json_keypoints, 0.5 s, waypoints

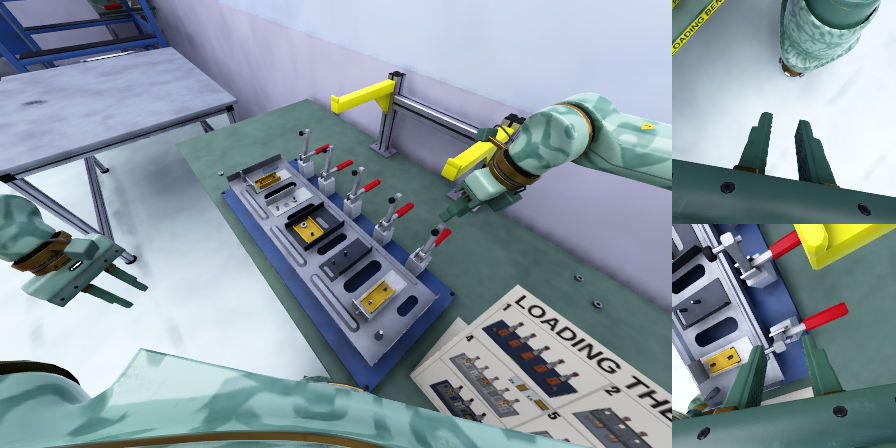R 481 -178 229, 9 28 -96, 58 -79 -18, 36. L 222 433 159, -7 -35 -93, -99 17 0, 24. Base. Head 10 52. Camera 132 13 588, 61 11 -79, 17 -98 0
{"right": {"points": [470.1, -212.2, 343.6, 464.5, -156.1, 234.0, 497.1, -200.5, 223.9]}, "left": {"points": [229.9, 475.9, 271.0, 200.4, 437.0, 159.1, 243.7, 429.6, 159.0]}, "base": [0.0, 0.0, 0.000], "head": [0.175, 0.907]}

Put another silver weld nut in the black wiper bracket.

{"right": {"points": [478.1, -354.0, 314.0, 496.5, -319.7, 197.1, 498.0, -375.6, 194.4]}, "left": {"points": [229.9, 475.8, 271.0, 200.4, 437.1, 159.1, 243.7, 429.6, 158.9]}, "base": [0.0, -0.1, 0.000]}
